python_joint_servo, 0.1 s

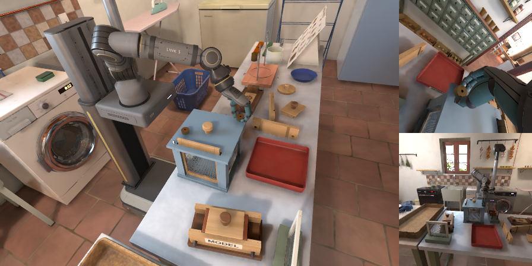R joints 57 49 72 95 -80 48 57, 590 -65 197, 0 0 -100, 96 -27 0, 22, tips 13 22 105, 20 58 106, 5 54 106. Torso joints 570. Base. Camera 742 -628 659, -36 64 -67, 91 41 -10
arm.servo_j([0.991, 0.857, 1.253, 1.656, -1.404, 0.839, 0.995])
arm.gripper.move(0.022)
arm.move_thumb(0.013, 0.022, 0.105)
arm.move_index(0.020, 0.058, 0.106)
arm.move_middle(0.005, 0.054, 0.106)
torso.move(0.570)
base.move(0.000, 0.000, 0.000)

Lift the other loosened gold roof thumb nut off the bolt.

arm.servo_j([0.990, 0.857, 1.252, 1.657, -1.404, 0.839, 0.996])
arm.gripper.move(0.005)
arm.move_thumb(0.014, 0.034, 0.101)
arm.move_index(0.019, 0.050, 0.104)
arm.move_middle(0.005, 0.049, 0.103)
